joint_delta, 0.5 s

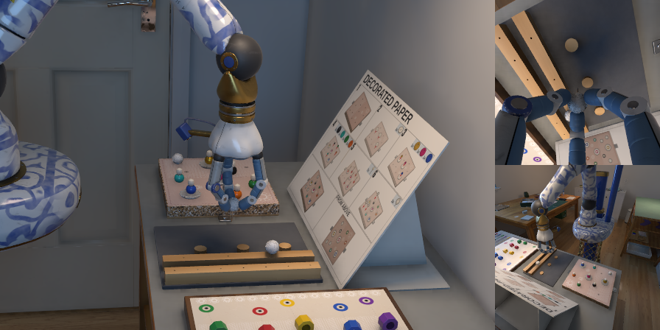R joints -17 35 -38 109 29 46 -74, 488 -98 892, 0 0 -100, 80 59 0, 18, tips 0 -17 146, 15 9 146, -15 8 145. Torso joints 523. Base. Camera 254 -1365 1474, 18 91 -37, 98 -18 5

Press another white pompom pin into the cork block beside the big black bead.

R382517547446469520592485t500507497i491494496m507497497 B500500500
